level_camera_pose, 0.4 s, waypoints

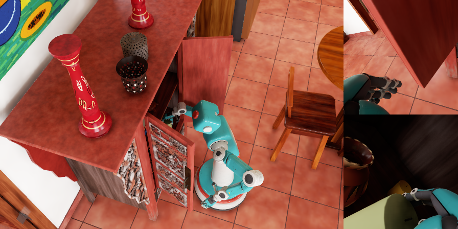R -101 1852 1289, -13 98 -18, -99 -10 12, 50, tips 10 1 82, 16 61 83, 4 61 83, -7 28 37, -14 28 33. L 132 1882 760, -13 92 37, 83 -11 55, 63, tips 10 8 81, 14 -69 82, 3 -70 83, -8 -70 80, -19 -69 68. Camera 2014, -3 81 59, 100 4 0
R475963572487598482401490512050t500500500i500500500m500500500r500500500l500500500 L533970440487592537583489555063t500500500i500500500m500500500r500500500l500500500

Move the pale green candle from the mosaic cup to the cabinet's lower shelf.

R455971593484598510410481539035t504545485i498478498m500477494r500499501
